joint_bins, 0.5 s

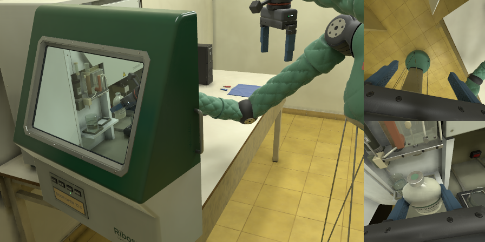R joints 30 33 -8 94 -8 -77 46, 920 -609 314, 63 -59 -50, -69 -73 0, 61. L joints 111 30 -82 120 -65 96 -87, 543 -20 626, 0 0 -100, 0 -100 0, 110. Torso joints 802. Camera 1130 858 879, -29 -87 -41, -94 34 -4

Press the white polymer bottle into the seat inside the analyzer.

137 125 127 100 124 144 131 119 128 128 128 128 128 128 128 255 128
